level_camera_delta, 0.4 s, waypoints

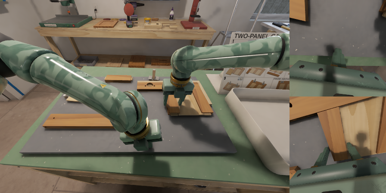R 128 373 315, 0 100 0, 100 0 1, 58. L 15 385 136, 26 96 0, 96 -26 0, 0. Base. Head 0 47. Camera 417, 0 73 69, 100 0 0

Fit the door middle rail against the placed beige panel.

R501500435500500500500 L500512500499500501501 B500500500
